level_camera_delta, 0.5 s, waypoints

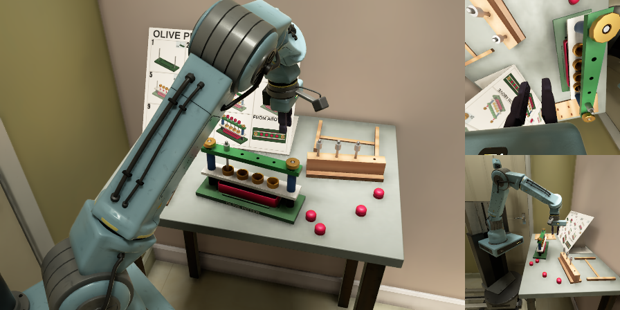R 100 570 826, 6 100 -3, -43 -1 -90, 21. Base. Camera 736, -2 62 79, 100 3 0

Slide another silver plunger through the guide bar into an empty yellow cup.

R587538527492500480503 B500500500
